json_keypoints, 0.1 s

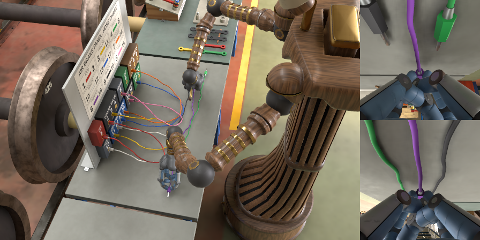R 562 -316 31, 1 -60 -80, 72 -55 43, 0, tips 0 28 134, -29 2 101, 4 16 175, -15 -4 174. L 548 431 31, -1 60 -80, -70 -58 -42, 0, tips 0 -28 134, -29 -2 101, 4 -16 175, -15 4 174. Base. Camera 221 1337 1705, 17 -62 -77, -98 -22 -4
{"right": {"points": [560.6, -243.4, 126.4, 554.9, -310.1, 26.4, 569.3, -321.1, 34.9], "thumb": [0.0, 28.1, 133.9], "index": [-29.2, 2.0, 100.7], "middle": [4.2, 16.3, 174.6], "ring": [-15.3, -3.9, 174.2]}, "left": {"points": [549.1, 359.7, 127.3, 540.8, 425.7, 26.9, 554.8, 437.3, 35.3], "thumb": [0.0, -28.0, 133.8], "index": [-29.4, -1.9, 100.7], "middle": [4.0, -16.4, 174.8], "ring": [-15.1, 4.4, 173.7]}, "base": [0.0, 0.0, 0.000]}

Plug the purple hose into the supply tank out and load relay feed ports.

{"right": {"points": [547.8, -244.0, 166.3, 542.0, -317.6, 71.1, 556.4, -328.0, 80.4], "thumb": [0.0, 34.7, 121.7], "index": [-25.4, 0.0, 113.9], "middle": [-3.2, 3.9, 167.0], "ring": [-3.2, 4.8, 166.4]}, "left": {"points": [536.2, 348.7, 166.7, 527.9, 421.5, 71.1, 541.9, 432.4, 80.3], "thumb": [0.0, -34.5, 121.1], "index": [-25.5, 0.0, 113.0], "middle": [-3.7, -4.4, 167.4], "ring": [-3.4, -3.0, 166.3]}, "base": [0.2, 0.0, 0.000]}
